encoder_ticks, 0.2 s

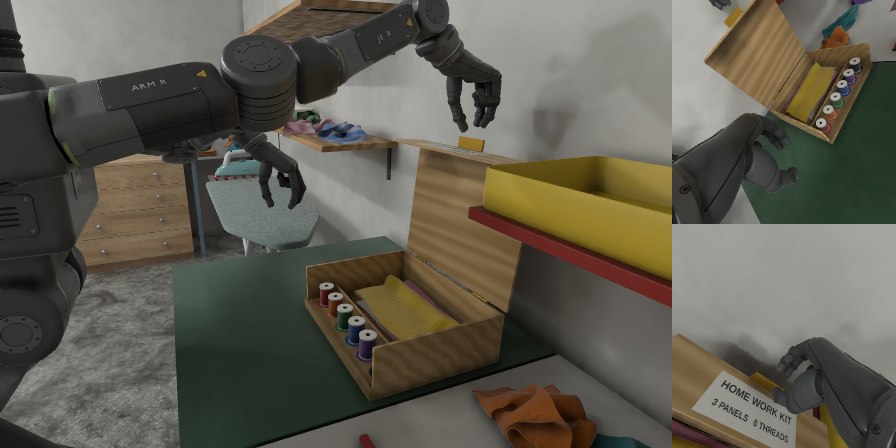R joints 100 1 -50 21 42 -65 15, 757 -134 419, 18 0 -98, 98 2 18, 22, tips 15 29 124, 23 66 125, 6 66 125, -10 40 66, -21 39 60. L joints 66 45 -60 122 57 -80 39, 441 115 233, 0 0 -100, -87 50 0, 34, tips 15 -22 125, 24 -71 126, 6 -72 126, -10 -41 66, -21 -39 60. Torso joints 329. Base. Camera 220 -794 492, 35 88 -32, 93 -37 -1
3182,2063,1483,2288,2530,1303,2215,22,15,29,124,23,66,125,6,66,125,-10,40,66,-21,39,60,2796,2560,1368,3431,2698,1138,2488,34,15,-22,125,24,-71,126,6,-72,126,-10,-41,66,-21,-39,60,329,0,0,2048

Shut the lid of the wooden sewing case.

3176,2063,1483,2287,2528,1309,2215,22,15,28,124,23,67,125,6,66,125,-11,40,66,-21,39,58,2796,2560,1368,3431,2698,1139,2488,34,15,-22,125,23,-72,126,6,-72,126,-10,-41,65,-21,-39,60,329,0,0,2048
